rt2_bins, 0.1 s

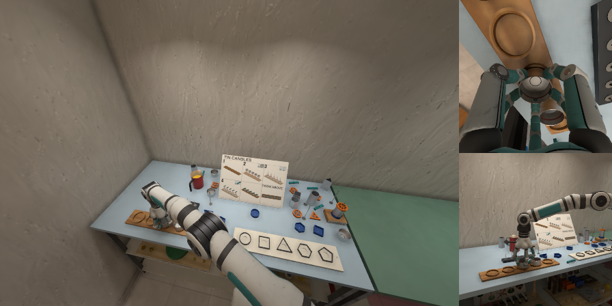R 422 657 889, 0 1 -100, 21 -98 0, 52, tips 0 -34 146, 33 -11 146, 20 27 146, -20 27 146, -31 -11 146. Base. Camera 28 208 1709, 79 15 -59, 19 -98 0

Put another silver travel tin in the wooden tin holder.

0 128 128 128 128 128 128 196 128 125 129 134 127 131 131 133 130 125 133 130 123 125 131 128 128 128
